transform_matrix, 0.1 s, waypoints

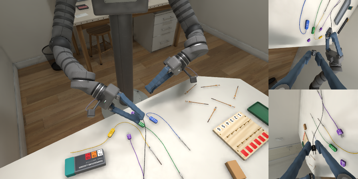R 711 2 878, 46 77 -45, -9 -46 -88, 14. L 586 72 898, 25 -77 -59, 48 -43 77, 15. Camera 1042 -61 1381, -69 10 -72, 14 99 -1
right matrix: 0.883 -0.091 0.460 0.711 -0.447 -0.463 0.766 0.002 0.143 -0.882 -0.449 0.878; gripper: 0.014
left matrix: 0.843 0.479 0.246 0.586 0.469 -0.429 -0.772 0.072 -0.264 0.766 -0.586 0.898; gripper: 0.015

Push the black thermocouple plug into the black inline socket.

right matrix: 0.884 -0.270 0.381 0.686 -0.443 -0.223 0.869 0.036 -0.149 -0.937 -0.316 0.898; gripper: 0.000
left matrix: 0.835 0.468 0.288 0.591 0.414 -0.193 -0.889 0.066 -0.361 0.862 -0.355 0.923; gripper: 0.000
